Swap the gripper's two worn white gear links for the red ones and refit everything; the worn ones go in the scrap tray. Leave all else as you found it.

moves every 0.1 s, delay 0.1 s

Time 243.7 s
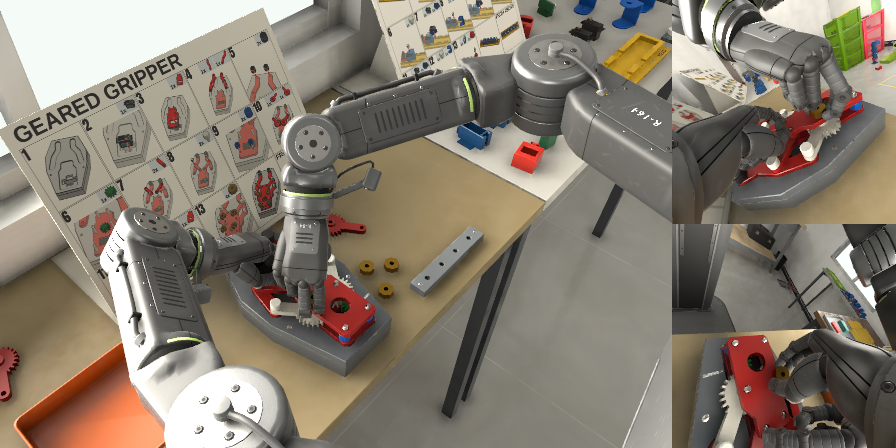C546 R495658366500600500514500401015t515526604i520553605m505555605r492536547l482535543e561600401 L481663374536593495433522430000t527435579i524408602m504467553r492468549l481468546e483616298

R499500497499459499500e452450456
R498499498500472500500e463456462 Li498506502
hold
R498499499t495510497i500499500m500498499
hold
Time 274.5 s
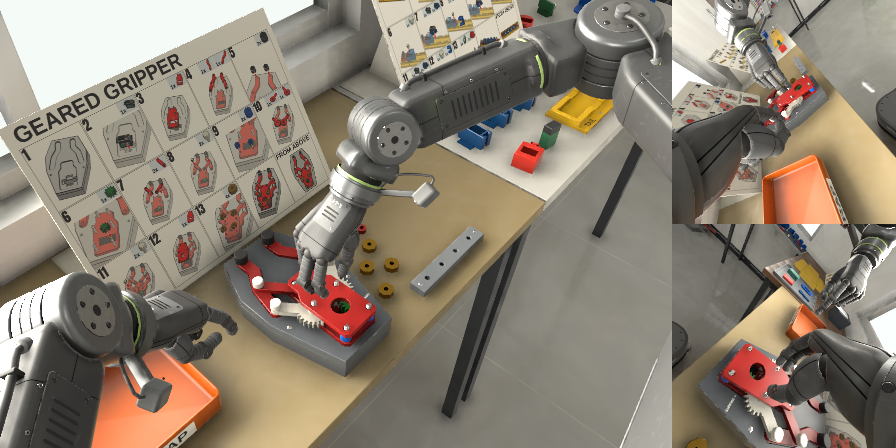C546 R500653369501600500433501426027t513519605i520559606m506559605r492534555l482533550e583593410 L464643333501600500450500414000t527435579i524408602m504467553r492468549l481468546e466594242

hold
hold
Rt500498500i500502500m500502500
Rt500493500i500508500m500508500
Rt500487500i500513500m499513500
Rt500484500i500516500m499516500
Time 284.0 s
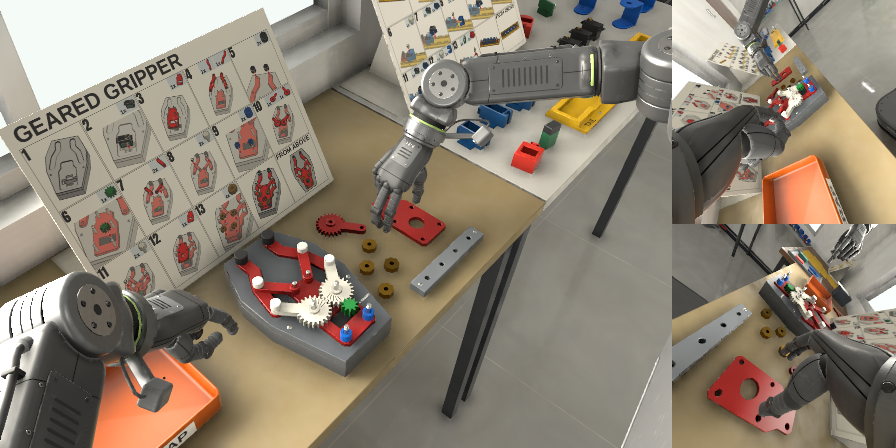C546 R524666412500600500431500427069t512499605i520580606m506580605r492534553l482533548e607603413 L464642333501600500450500414000t527435579i524408602m504467553r492468549l481468546e466594242

R491498488r500500502e493497500
Rr500500502l500500501
Rl500500501
hold
hold
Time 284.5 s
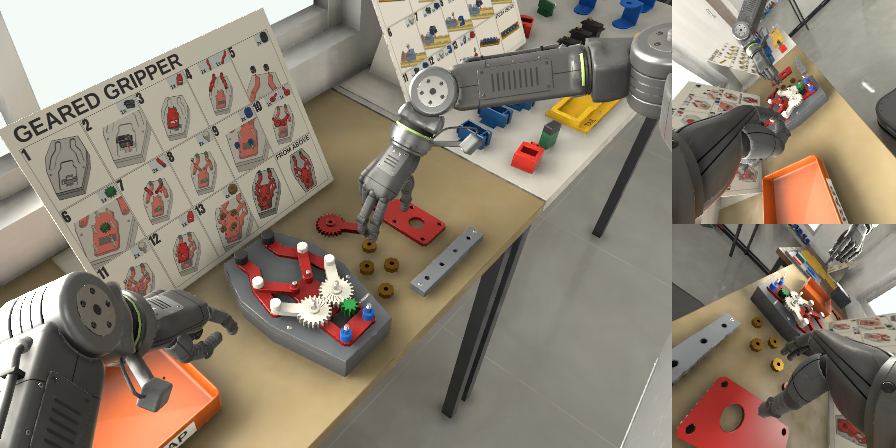C546 R521666409500600500431500427069t512498605i520580606m506580605r492534555l482533550e605602413 L464642333501600500450500414000t527435579i524408602m504467553r492468549l481468546e466594242

R500500500500501500500t500499500i499501500
Rt500497500i498503500m499489498
Rt500495499i495506499m498467484
Rt500493498i494507498m499461469
Rm501473464
Rm501489477
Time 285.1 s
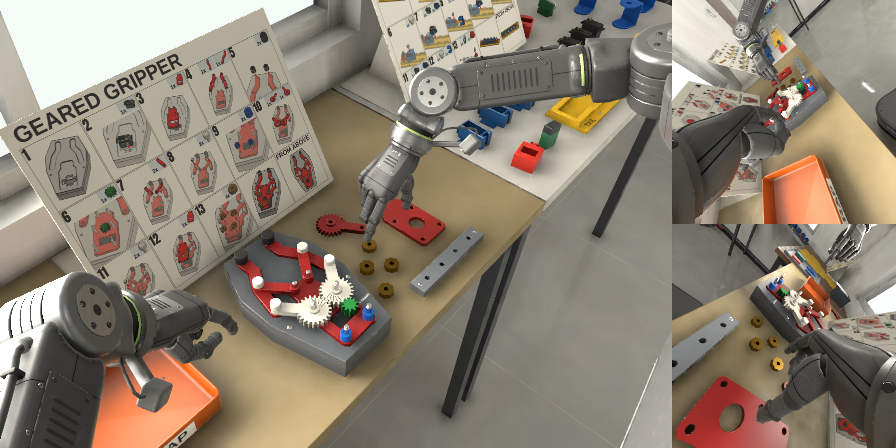C546 R521666410500600500431500428060t512492603i514588604m504540575r492534555l482533550e605602413 L464642333501600500450500414000t527435579i524408602m504467553r492468549l481468546e466594242

Rt501498500
Rm500499494
Rm500499496
hold
hold
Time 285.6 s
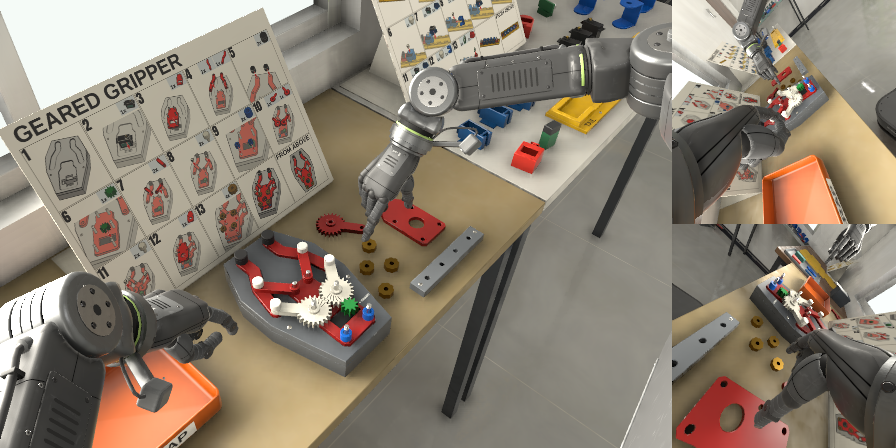C546 R521666410500600500431500428060t513489603i513588604m505536563r492534555l482533550e605602413 L464642333501600500450500414000t527435579i524408602m504467553r492468549l481468546e466594242

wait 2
Rt499504501i499491501 L506500503500495500500
R500499498t499510501i499485501 L514501508499489500500
R499497497t500511501i500484501 L525503516498481499500
R496496494t500512500i500486500 L534504522496474498500e501481515
R493493491t500511500i500487500 L542504528496468498500e502474524
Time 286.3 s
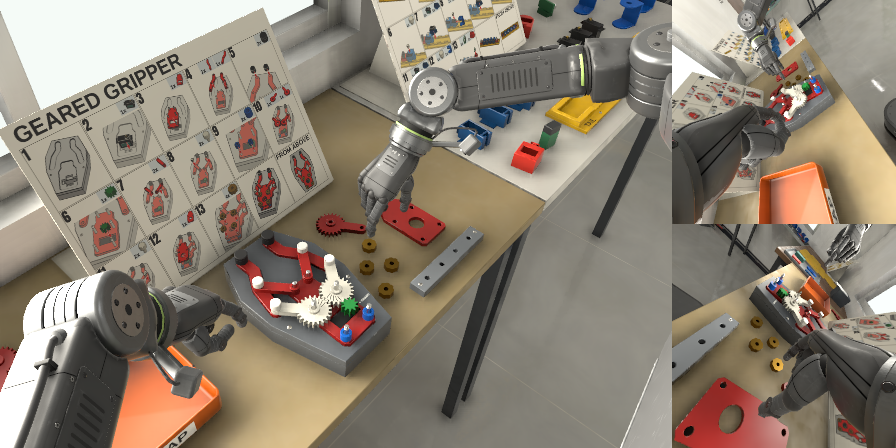C546 R521665409500600500431500428039t513502605i513570605m505536563r492534555l482533550e605602413 L470643338502600498465498406000t527435579i524408602m504467553r492468549l481468546e466592244

R489491487500501500500t500512500i500488500 L546505530495465498500e505467534
R485488483t500511500i500495500 L548506531495463498500
R482485479t500510500i500495500 L549508531495462499500
R479483477500502501500t500509500i500496500 L548510531495462499500
R479483476t500501500i500495500 L548512531495462500500
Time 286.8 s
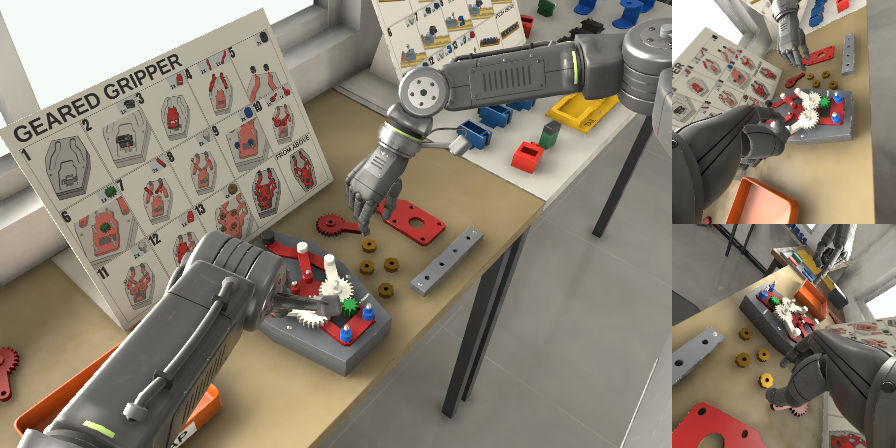C546 R515661403500600500430500429017t513518605i513558605m505536562r492534555l482533550e601600413 L489647350506599491515490402000t527435579i524408602m504467553r492468549l481468546e469579262

R480485477500502501500t500505499i501490498m500500498r500500498l501500499 L546512530495463500500
R482487479t500503500i500499500m500501500r500500501l501500501 L543512529494465501500e527493568
R482489480500501500500t500505499i500498499r500500501l501500500 L536510524495471501500
R482490480500501500500t500501500i499504501m500500501l500500501 L527507518496478501500
R480490478500502500500e479491497 L517504509498486501500
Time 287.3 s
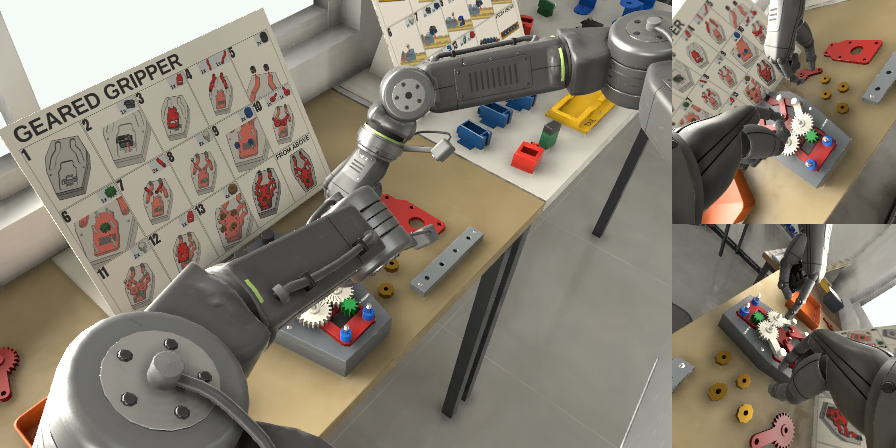C546 R507656394500600500428500430010t513523604i513554605m505537562r492534556l483533550e595598413 L505651362511599486556483419000t527435579i524408602m504467553r492468549l481468546e478576286

R480491477
R481493478
R485496482500501500500
R490501488
R495504494
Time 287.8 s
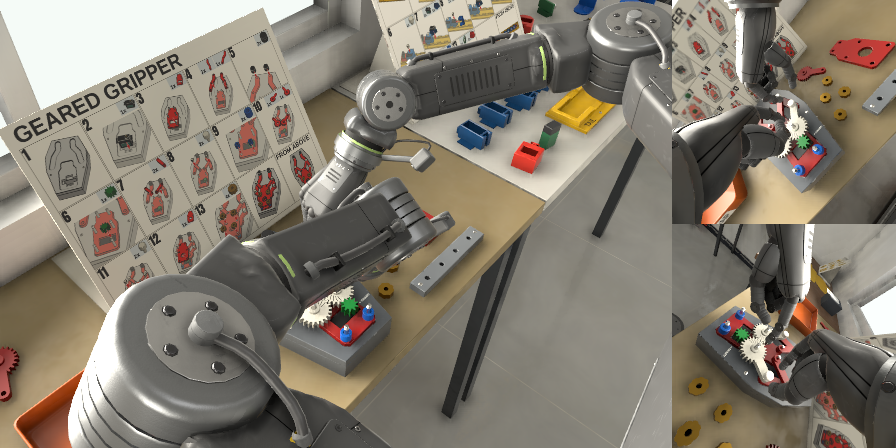C546 R500654387500600500427500431011t513522604i513556605m505536562r492534556l482533550e588595412 L506652363511598486561483423000t527435579i524408602m504467553r492468549l481468546e480576289

R499504497
hold
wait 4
R500499498
L499500498
hold
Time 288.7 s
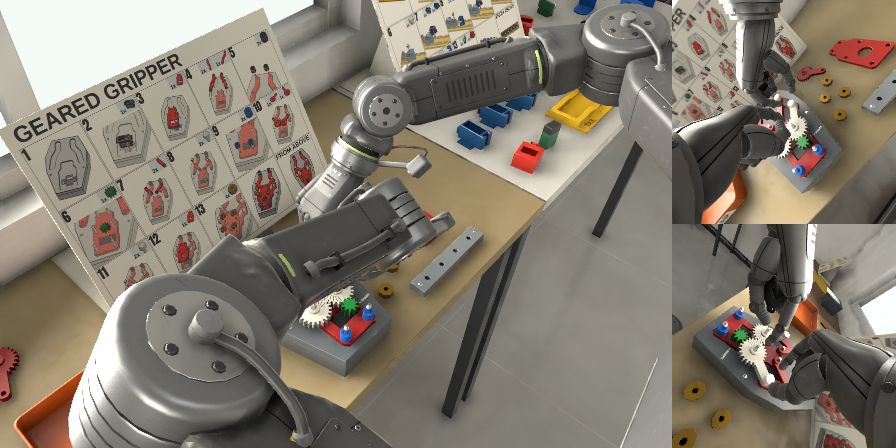C546 R500655386500600500427500432011t513522604i513556605m505536562r492534556l482533550e587596411 L506652363511598486561483423000t527435579i524408602m504467553r492468549l481468546e480576289

hold
hold
hold
R500504498 L500504505
R500508498 L500509511
R499513498 L501515515
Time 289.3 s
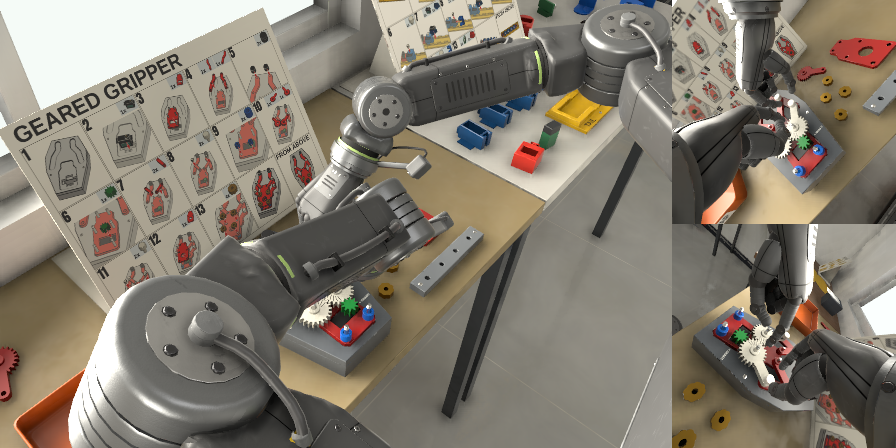C546 R500656386500600500427500432011t513522604i513556605m505536562r492534556l482533550e587597411 L506653364511598486561483423000t527435579i524408602m504467553r492468549l481468546e480577290

R500514499 L501517515
R500513499 L501517510
R500511499 L500515505
L500512501
L500510499
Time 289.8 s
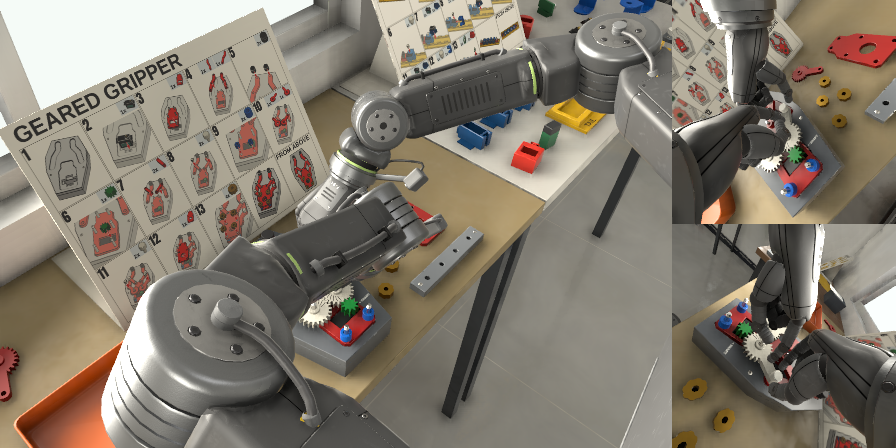C546 R499661386500600500427500432011t513522604i513556605m505536562r492534556l482533550e586599411 L506660368511598486561483423000t527435579i524407602m504467553r492468549l481468546e481582295

hold
L501505498
hold
L500504499i500502501
hold
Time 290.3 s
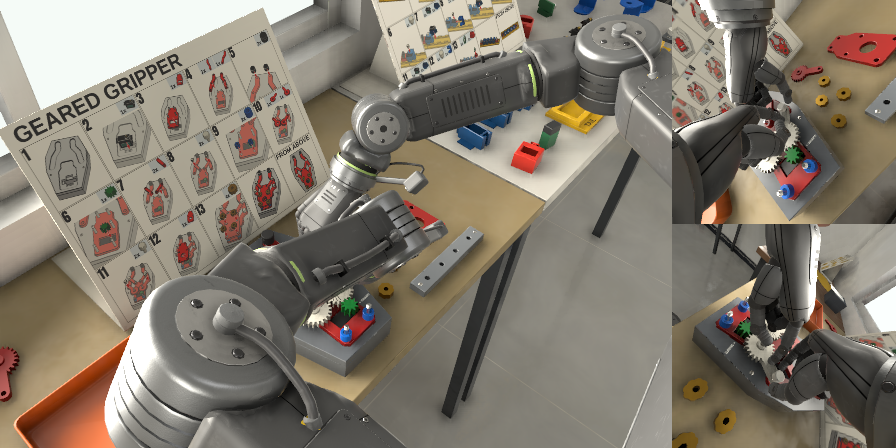C546 R499661386500600500427500432011t513522604i513556605m505536562r492534556l482533550e586599411 L506660368510599488561485422000t527435579i524407602m504467553r492468549l481468546e481583295

Li500503501
hold
hold
R500500500
hold
hold
Li500503501
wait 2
Rt500505500i500495500
hold
Ri501494500
Rt500504500
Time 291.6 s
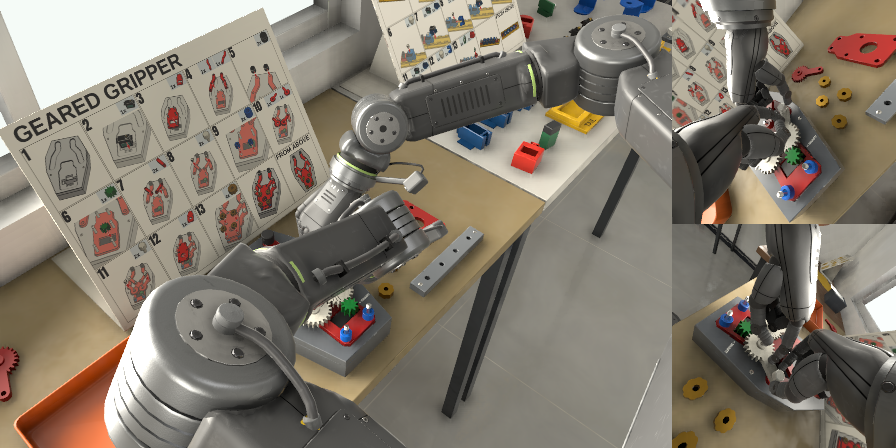C546 R499661386500600500427500432006t513526604i513552606m505536562r492534556l482533550e586600411 L506660369510599488561485422000t527435579i524407602m504467553r492468549l481468546e481583295

Rt500504499i501495498
Rt501512496i502487495m500500498r500500498l500500498
Rt502519492i503480491m500500497 Li500504501
Rt502520492i504479491r500500497l501500498
Rt501517494i500482493m500500497l501500498
Rt501519493i499480491r500500498 Li499504502
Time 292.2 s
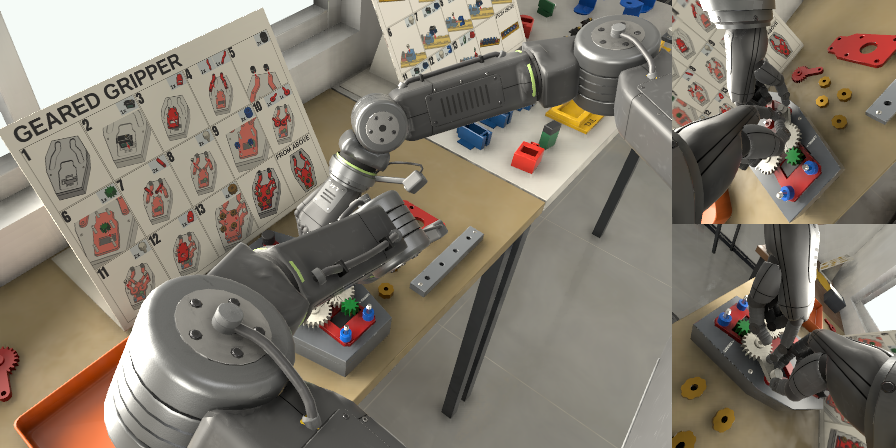C546 R499661386500600500427500432002t513528604i515549605m505536559r492534553l482533548e586599411 L506660369510599488561485422000t527435579i525408601m504467553r492468549l481468546e481583295

Rt503520492i503480491m500500497r500500498l500500498
Rt503514495i503486494r500500498l500500498 Li499504502
Rt503508497i501491497m500500497r500500498
Rr500500498l500500498
Rm500500498r500500498
Rm500501498r500501498l500501498
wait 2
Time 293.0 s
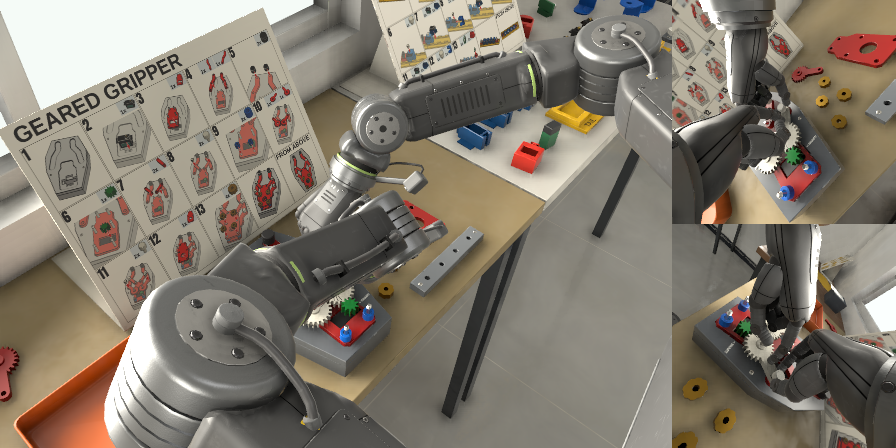C546 R499661386500600500427500432004t513527604i513550605m505538553r492534548l482534543e586600411 L506660369510599488561485422000t527435579i524408602m504467553r492468549l481468546e481583295

R500498500
R500497500t502509498i501491497r500501499l500501500
R500495500
R500494499t502510497i501490496
R500493499t502513496i502487495r499501499
R500493499t503515495i503485494
Rt502517494i503484494
